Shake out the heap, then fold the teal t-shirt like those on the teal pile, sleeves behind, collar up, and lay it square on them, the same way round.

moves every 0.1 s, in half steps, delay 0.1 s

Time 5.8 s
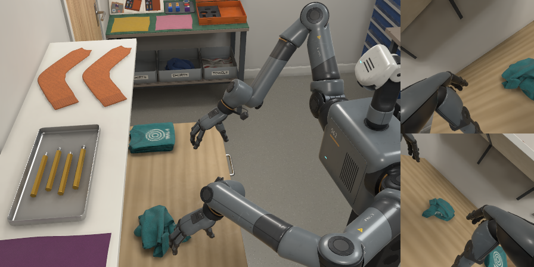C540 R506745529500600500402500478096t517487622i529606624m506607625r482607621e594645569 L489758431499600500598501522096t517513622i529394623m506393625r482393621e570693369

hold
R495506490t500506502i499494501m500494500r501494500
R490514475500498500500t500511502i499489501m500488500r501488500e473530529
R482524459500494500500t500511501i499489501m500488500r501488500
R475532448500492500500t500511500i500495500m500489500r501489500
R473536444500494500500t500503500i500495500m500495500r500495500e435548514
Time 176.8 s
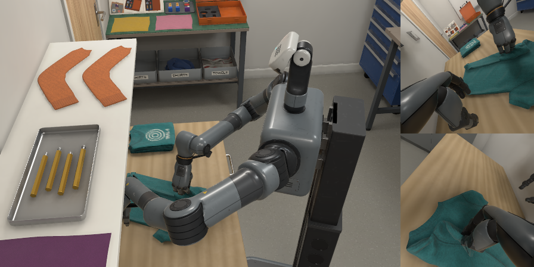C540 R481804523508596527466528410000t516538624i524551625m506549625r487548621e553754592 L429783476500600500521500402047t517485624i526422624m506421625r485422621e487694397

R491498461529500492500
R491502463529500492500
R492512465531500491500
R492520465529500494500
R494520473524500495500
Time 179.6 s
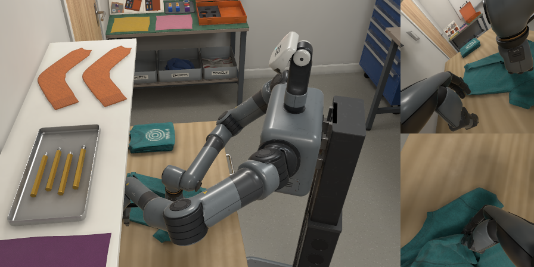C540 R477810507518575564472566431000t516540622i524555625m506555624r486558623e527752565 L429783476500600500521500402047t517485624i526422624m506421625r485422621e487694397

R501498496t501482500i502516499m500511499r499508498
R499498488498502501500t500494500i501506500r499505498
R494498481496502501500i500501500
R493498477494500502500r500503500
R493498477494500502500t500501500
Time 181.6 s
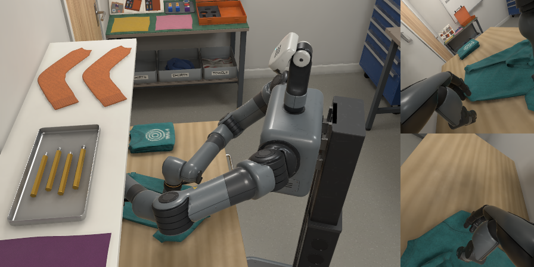C540 R474799491511592538467539414044t517516623i526577625m506577624r485577621e529755564 L420789488501600500511500401033t517477623i526428624m506427624r485427621e479702411

R495500468473500508500 L483532542501510502500i500497501m500499501
R494504466473500508500 L484536540501510502500t499510502m500497501
R496510464471500508500 L484540538500510500500
R496516464473500508500 L488542537500508500500
R496518472479500506500 L492536529501506502500
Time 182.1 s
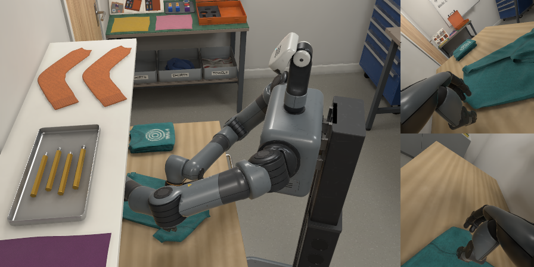C540 R472799480504599512465513407044t517517623i526577625m506577624r485577621e535759565 L415798499501600500501500400035t517479623i526427625m506427625r485427621e474712425

R498514480485500504500e511502503 L495526520501504502500
R499506490490500503500e504496507 L498514509
R501502498
R502502499
hold
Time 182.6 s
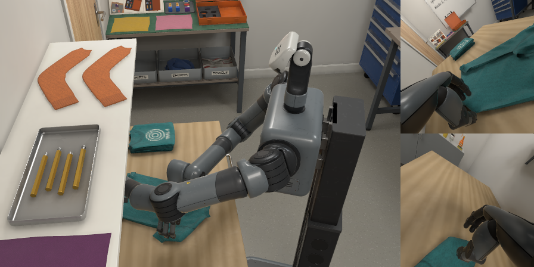C540 R472802475500600500465500406044t517517623i526577625m506577624r485577621e537760565 L413804504500600500498500400036t517480623i526427625m506427625r485427621e474718433

L500500500
R500508500 L500508500500502500500
R500518500 L500516500
R502528499 L501524502
R502532499 L500532500
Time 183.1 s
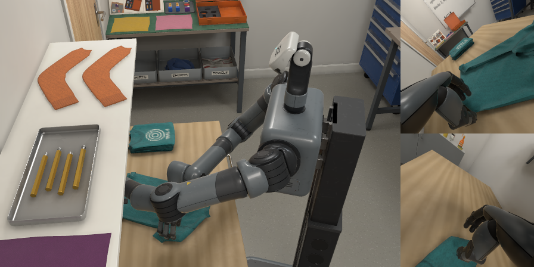C540 R472805475500600500465500406044t517517623i526577625m506577624r485577621e538760565 L413806504500600500497500400036t517480623i526427625m506427625r485427621e474719435

R500536500 L500536500
R500536500 L500532500
R501530502 L501526502
R500520500 L501520502
R500510500 L500510500
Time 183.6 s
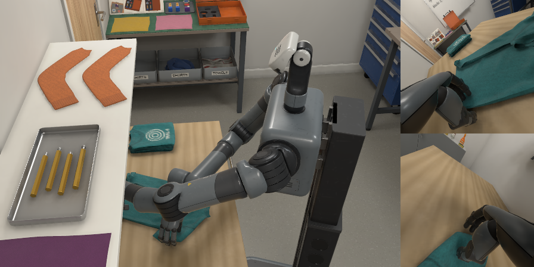C540 R472814475501600500465500406044t517517623i526577625m506577624r485577621e539762563 L413815504501600500497500400036t517480623i526427625m506427625r485427621e476726441

hold
hold
hold
R500500500t500505500i500495500m500495500r500495500 Lt500495500i499506500m500505500r501506500
hold
Rr500495500 Lt500495500i499506500m500505500
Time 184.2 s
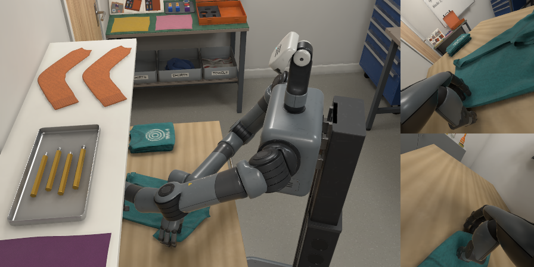C540 R472815475500600500465500407043t517517623i526576625m506577624r485577621e539762563 L413815504500600500497500400034t517479624i526428625m506428624r485428621e476726441

Rt500504500i500495500m500495500r500495500 Lt500496500i499507499m500505500r501506500
Rt500504500i500495500r500495500 Lt500496500i499507499m500505500r501506500
Rm500496500r500495500 Lt500496500r501506500
Rt500504500i500495500m500496500r500495500 Lt500496500i500505500m500504500r501506499
Rt500504500i500495500m500496500r500495500 Lt500496500i500504500m500504500r501506499
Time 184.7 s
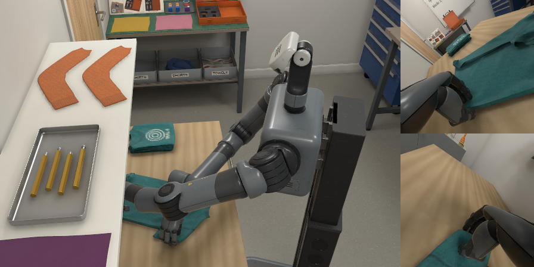C540 R472815475500600500465500407029t517523624i525568625m506569624r486568621e539762563 L413815504500600500497500400018t517472624i525438624m506436624r486437621e476726441

Rt500504500i500495500m500496500r500495500 Lt500496500i500504500m500504500r501506500
Rt500505500i500495500m500495500r500495500 Lt500495500i500505500m500504500r500505500
Rt500505500i500495500r500495500 Lt500495500m500504500r500505500
Rt500505500i500495500m500495500r500495500 Lt500495500i500505500m500504501r500506500
Rt500505500i500495500m500495500r500495500 Lt500495500i500505500m500504501
